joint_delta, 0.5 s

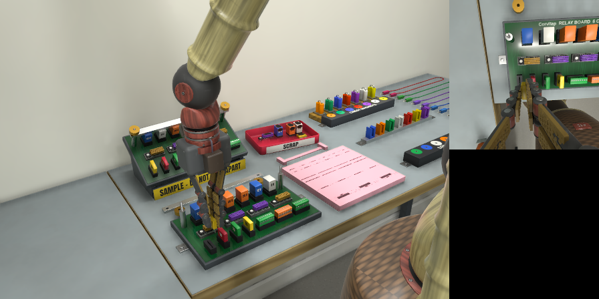R joints -28 1 39 106 -1 34 -149, 427 209 98, 0 -2 -100, -4 -100 2, 7. Torso joints 258. Base. Camera -160 514 589, 77 -45 -46, -53 -84 -6

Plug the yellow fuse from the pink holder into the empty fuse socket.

R490526516488509467495493 B500500500
